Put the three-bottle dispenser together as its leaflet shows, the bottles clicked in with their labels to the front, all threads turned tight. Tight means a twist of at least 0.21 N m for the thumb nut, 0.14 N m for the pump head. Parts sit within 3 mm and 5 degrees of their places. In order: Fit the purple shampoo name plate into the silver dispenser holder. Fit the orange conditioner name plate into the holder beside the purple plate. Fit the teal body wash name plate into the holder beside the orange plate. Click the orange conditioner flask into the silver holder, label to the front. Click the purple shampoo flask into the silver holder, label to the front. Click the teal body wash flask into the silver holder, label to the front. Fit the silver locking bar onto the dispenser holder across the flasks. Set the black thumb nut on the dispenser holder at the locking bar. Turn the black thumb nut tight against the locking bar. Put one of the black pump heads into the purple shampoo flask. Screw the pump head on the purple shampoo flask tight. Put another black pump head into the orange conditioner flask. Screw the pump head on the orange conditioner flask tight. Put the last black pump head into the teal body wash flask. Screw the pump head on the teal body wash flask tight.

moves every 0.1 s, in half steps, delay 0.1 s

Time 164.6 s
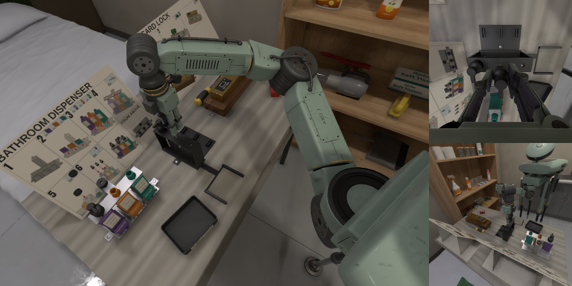C557 R453635359500600500584500446029e538601369

R497420495500496500500e483460477
R478434471500478500500e464470474
R457450445500456500500e441478471
R443466428501438498500e426488466
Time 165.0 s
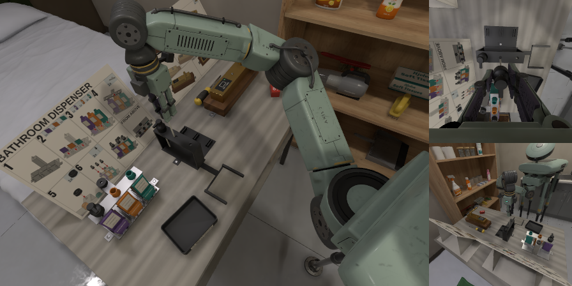C557 R452618356500600499588500452029e534593364

R440478420500426500500e425496465
R441486424500424503500e431498464
R445488426500422503500e436496461
R445490426500420500500e437492454
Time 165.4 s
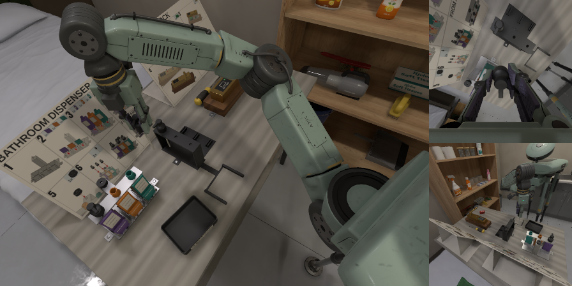C557 R439612340501600500600499502029e517591356

R445492429500422500500e442490451
R441496424499422502500e440494447
R440498422499428502500e440498441
R449504433502442501500e448500447
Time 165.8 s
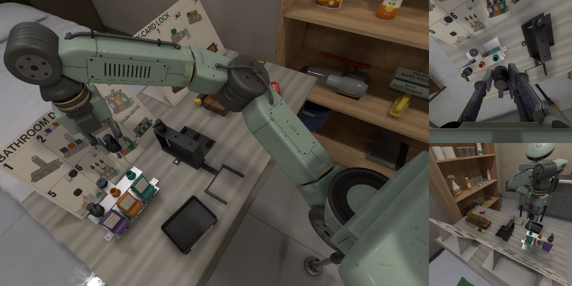C557 R426610323501600500581499559029e503590344

R459508444502456501500e458504456
R473512464499474502500e475508476
R486514483499486502500
R494510495
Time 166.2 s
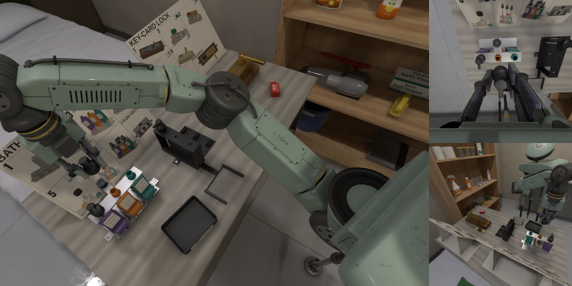C557 R417612311501600501556499583029e494590335

hold
hold
hold
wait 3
R501510498500504500500
